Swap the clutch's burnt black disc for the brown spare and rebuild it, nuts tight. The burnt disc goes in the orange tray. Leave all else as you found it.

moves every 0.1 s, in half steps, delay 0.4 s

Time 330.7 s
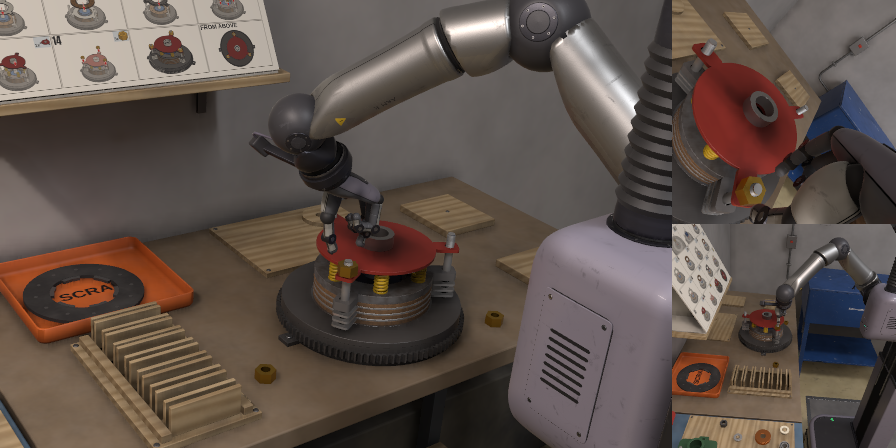C524 R513627517500600499576500565017t513518604i513560605m506536562r491534555e557547485

R460500470500394500500t500499500
R460502470500394500500
R460502470500394500500
R460502470500394500500e551488523
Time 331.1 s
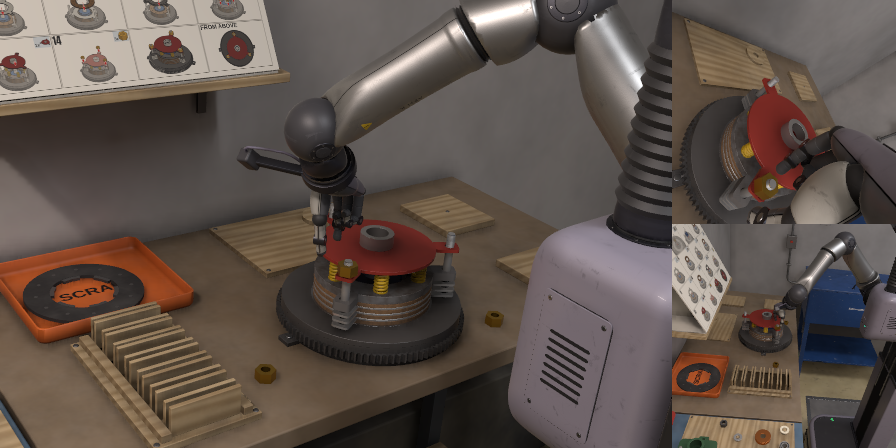C524 R507626512500600500527500596024t513514605i513564605m505536563r492534556e562542482

R460502470499396502500
R461506473499400502500
R462516476499408502500
R469530481500422500500
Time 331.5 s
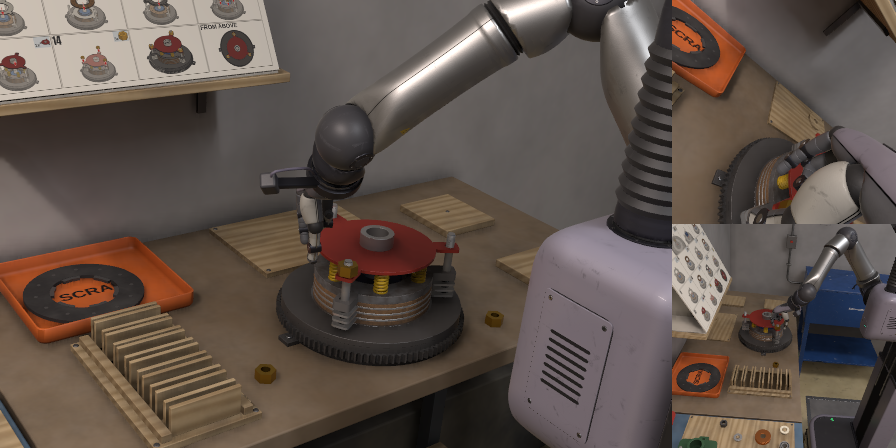C524 R500626507501600500463500593024t513514605i513565605m505536563r492534556e570539486

R475546483502438501500
R479572487500458500500
R485600489499474502500
R490618494
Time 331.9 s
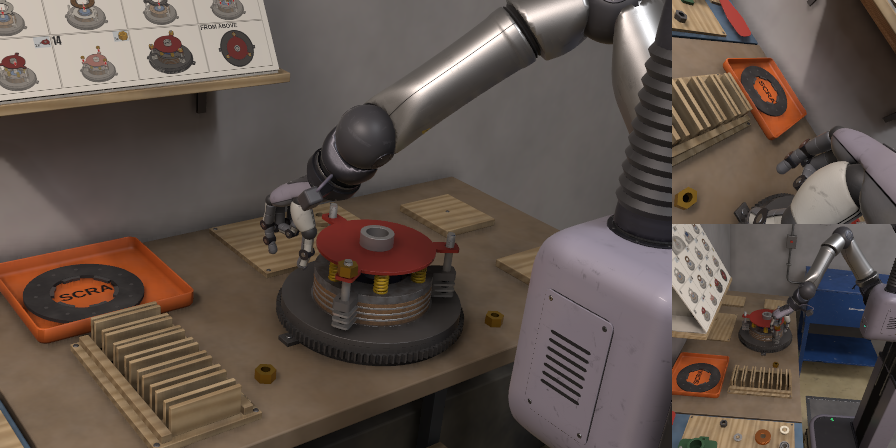C524 R494628502501600500419500559024t513514605i513565605m505536563r492534556e574543494

R492624494
R493610497
R494588498500500500500e483566534
R496554500
